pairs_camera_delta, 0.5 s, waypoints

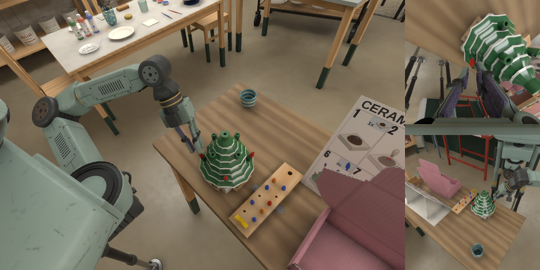R -23 34 639, 39 81 44, 89 -22 -39, 17. Base. Camera 650, -11 -62 -78

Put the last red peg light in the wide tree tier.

position x=+38 y=+19 z=-85 rotation rx=+0.0 ry=+0.0 rz=+0.1 grip=+3 | base forward=+0 left=+0 turn_left=+0.0
